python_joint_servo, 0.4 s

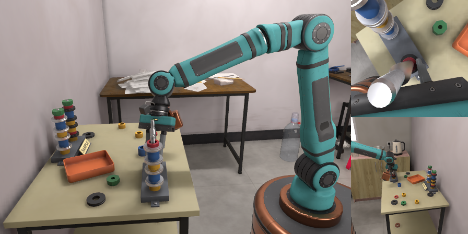R joints -12 9 102 26 59 106, 743 232 76, 11 40 -91, 97 -26 0, 32. Camera 669 1002 489, 0 -94 -35, -100 0 -1
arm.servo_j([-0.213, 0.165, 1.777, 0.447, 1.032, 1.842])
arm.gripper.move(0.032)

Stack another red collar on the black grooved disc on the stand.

arm.servo_j([-0.213, 0.170, 1.789, 0.451, 1.018, 1.835])
arm.gripper.move(0.023)
